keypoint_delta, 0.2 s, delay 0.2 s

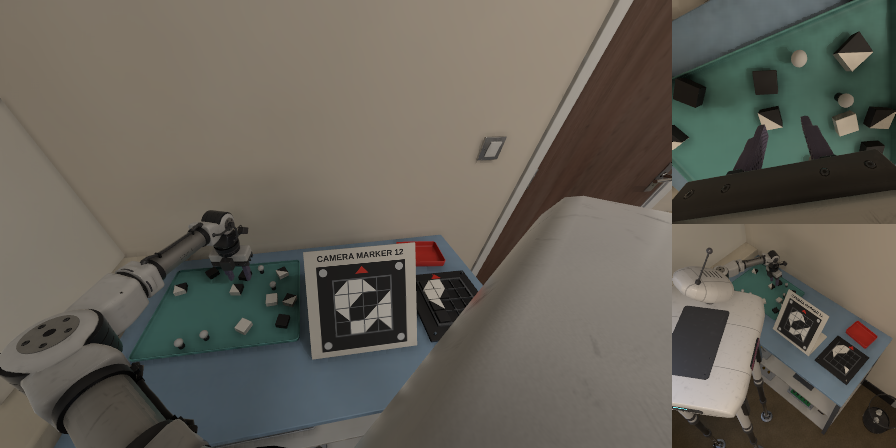R -322 591 495, 1 100 0, 100 -1 1, 47. Base. Head -40 37. Camera 668, 0 60 80, 100 0 0

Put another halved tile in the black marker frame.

R477516494497500501497501499 B500500500
